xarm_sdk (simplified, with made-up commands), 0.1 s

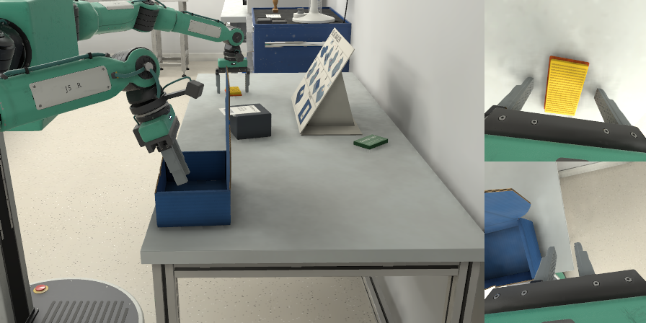R 479 -400 944, 35 0 -94, 0 -100 0, 30. L 545 795 794, -1 -1 -100, -99 -14 1, 101. Base. Camera 601 -1358 1349, -1 93 -37, 100 1 -1
right.set_servo_cartesian([478.8, -399.7, 943.8, -179.9, -20.5, 0.1])
right.set_gripper_position(234)
left.set_servo_cartesian([545.5, 795.2, 794.4, 179.5, -0.3, -81.8])
left.set_gripper_position(780)
base.move(0.0, 0.0, 0.0)

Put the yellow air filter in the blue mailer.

right.set_servo_cartesian([478.7, -400.6, 943.5, -179.9, -20.5, 0.1])
left.set_servo_cartesian([545.4, 794.7, 785.9, 179.6, -0.2, -81.6])
base.move(0.0, 0.1, 0.0)
